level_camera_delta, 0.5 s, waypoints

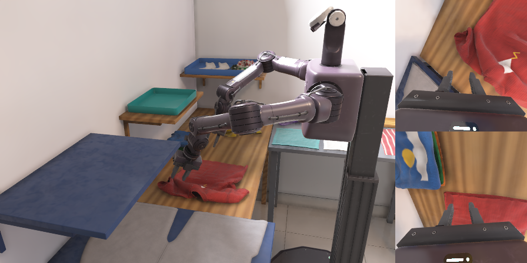R 44 736 1590, -30 95 6, 91 31 -29, 36. L -103 727 1242, -42 89 18, 90 39 21, 40. Base. Camera 1624, -1 39 92, 100 3 0

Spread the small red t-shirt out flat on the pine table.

R566494489497499484500 L573496472511439473500 B500500500
